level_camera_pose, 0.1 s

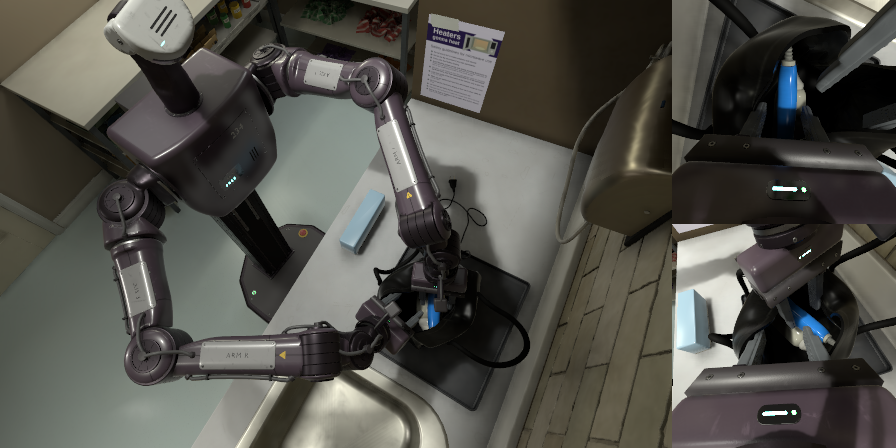R 58 838 205, 56 63 53, 69 -1 -72, 53. L 130 877 223, 3 97 -24, -97 9 21, 50. Base. Camera 1907, -11 89 45, 99 12 0
R515709301556563553569499428053 L532719306503597476403509521050 B500500500

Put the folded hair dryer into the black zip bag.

R515709301556563553569499428054 L533721305504597476403509521050
